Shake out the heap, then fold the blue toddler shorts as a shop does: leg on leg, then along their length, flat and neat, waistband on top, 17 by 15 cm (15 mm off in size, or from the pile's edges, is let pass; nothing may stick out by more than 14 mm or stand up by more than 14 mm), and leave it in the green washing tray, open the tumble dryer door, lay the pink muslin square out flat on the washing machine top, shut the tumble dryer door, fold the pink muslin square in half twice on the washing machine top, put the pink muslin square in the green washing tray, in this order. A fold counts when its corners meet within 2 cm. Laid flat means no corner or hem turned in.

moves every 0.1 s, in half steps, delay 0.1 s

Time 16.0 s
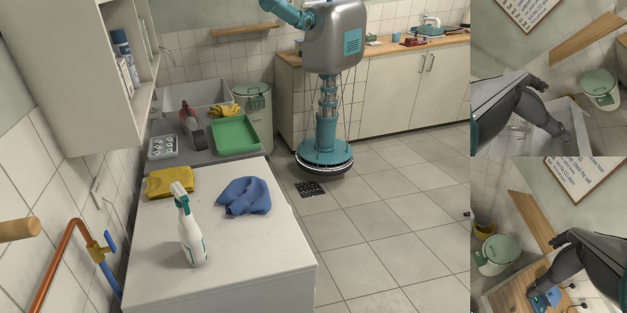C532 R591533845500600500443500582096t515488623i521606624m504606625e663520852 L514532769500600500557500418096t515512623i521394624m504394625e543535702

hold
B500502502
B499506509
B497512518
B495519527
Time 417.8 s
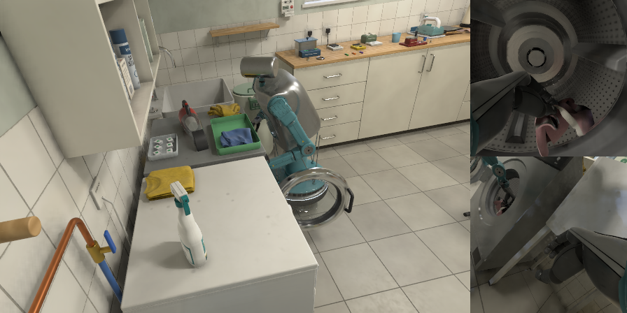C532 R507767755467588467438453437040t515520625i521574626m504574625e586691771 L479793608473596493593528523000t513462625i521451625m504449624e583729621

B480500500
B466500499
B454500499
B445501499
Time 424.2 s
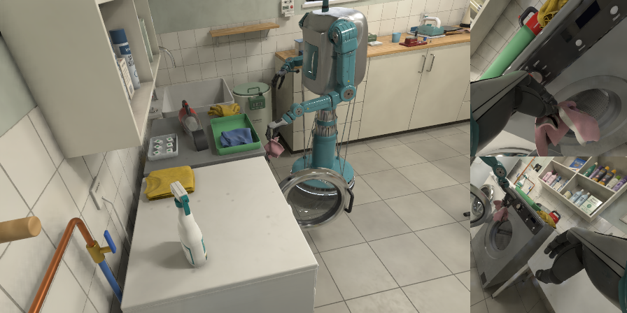C532 R558679763467588467438453438040t515520625i521574626m504574625e652629779 L530705616472596494593528522000t513462625i521451625m504449624e635649632

R500484500e500486498 L500486500e498484502
Le500494502
hold
hold
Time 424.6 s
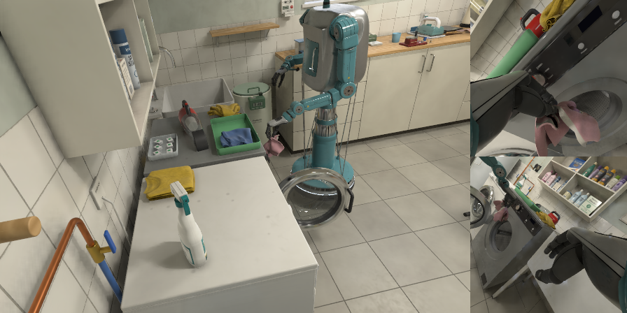C532 R558678763467588467437453438040t515520625i521574626m504574625e652627778 L530704616473596494593528522000t513462625i521451625m504449624e635647632

hold
hold
hold
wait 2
R491492495 L500486500500502500500
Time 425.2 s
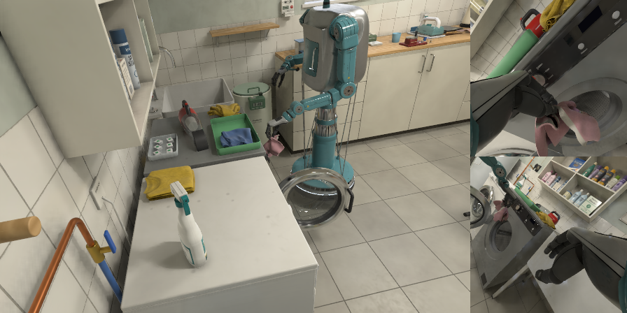C532 R558677763467588467437453438040t515520625i521574626m504574625e652627778 L530703616472596494593528522000t513462625i521451625m504449624e635647632

R483484490502498500500 L500474500500506500500e510498468
R471472482504496497500 L500458502500510500500e514496440
R464462475504496497500 L501444504500514498500e512492422
R456454470504496497500 L499432508500516498500e508488424
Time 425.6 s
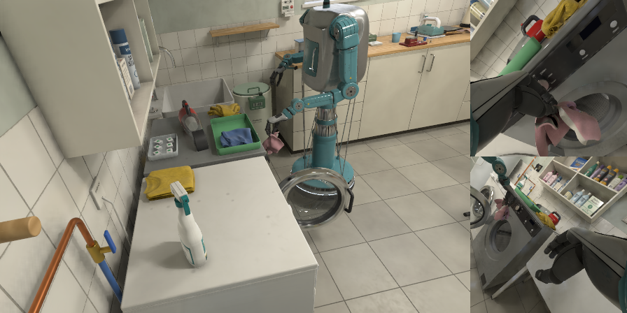C532 R553672760469589468438455435040t515520625i521574626m504574625e649628782 L530695617473596495595528516000t513462625i521451625m504449624e638646622

R451448468503496495500 L497422510502518498500e501486433
R449446467505496495500 L496420515502520498500e494488442
R451446464506496497500 L496418517500520498500
R453448464504496497500 L496420519500520498500
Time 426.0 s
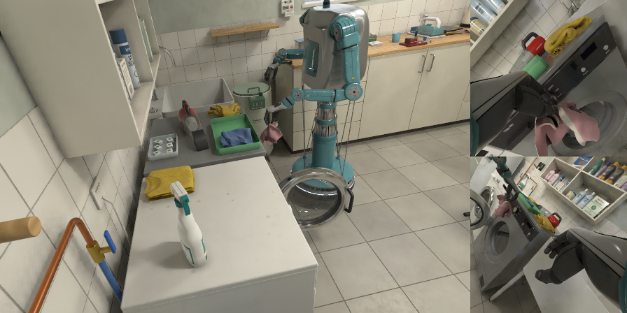C532 R542662753473591470439460432040t515520625i521574626m504574625e639630789 L529679620474596499596527503000t513461625i521451625m504449624e637643610

R455448466504496497500 L497420521502520498500
R455448466504496497500 L497420521502522498500
R457446465503494495500 L495420521500524498500
R459448465505494495500 L493422523499526496500
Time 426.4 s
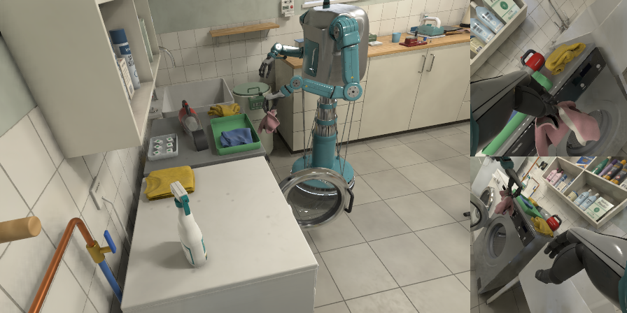C532 R533651745476593472440463429040t515520625i521574626m504574625e624632793 L529662624475597503596525488000t513461625i521451625m504449624e631640600

R461450467506496497500e418506509 L490424528499526496500
R461450467504496497500e418504503 L488424530499526496500
R463450467503496495500e416498503 L488426532499526496500
R465452468503496495500e416492503 L487426536499526496500
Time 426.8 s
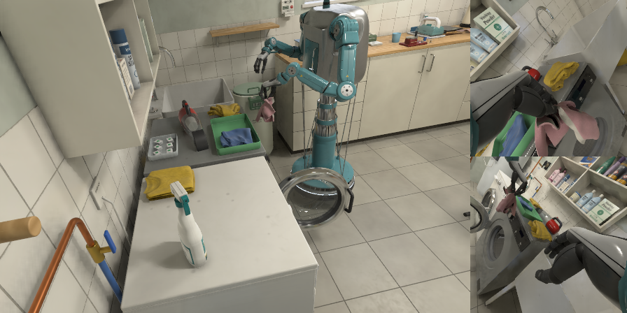C532 R525640738480595475441468426040t515520625i521574626m504574625e606633795 L527646631479597506593522470000t513461625i521451625m504449624e618636593

R467454468504496497500e419490499 L485428538499526496500
R467454468504494497500e421488495 L483428541499526496500
R470454470504496497500e422484490 L483430539499524496500
R472458473504496497500e432484489 L483438537499522496500
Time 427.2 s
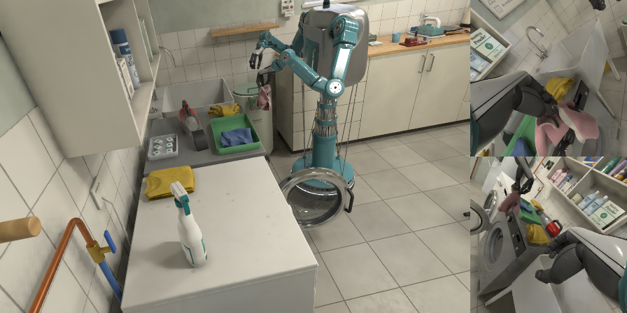C532 R519631732483596478443472423040t515520625i521574626m504574625e589630794 L523631639483598509586519453000t513461625i521451625m504449624e602630592

R479466477504496497500 L486446534499518496500
R483474482 L490458528500514498500
R488482487 L492472517500510498500
R495490493500500500500 L497486508
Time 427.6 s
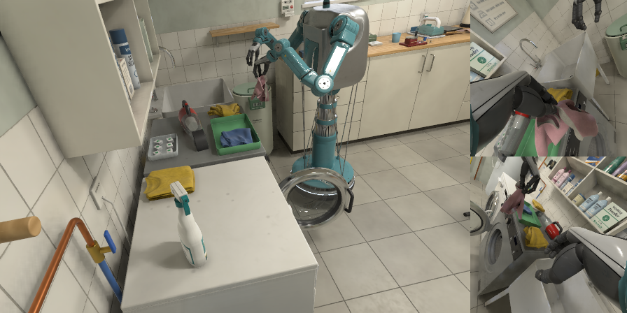C532 R515625728485597479444474421040t515520625i521574626m504574625e580627792 L521622645486599510581517444000t513461625i521451625m504449624e591625594

L500494502500502500500
R500498500
L500500500
hold
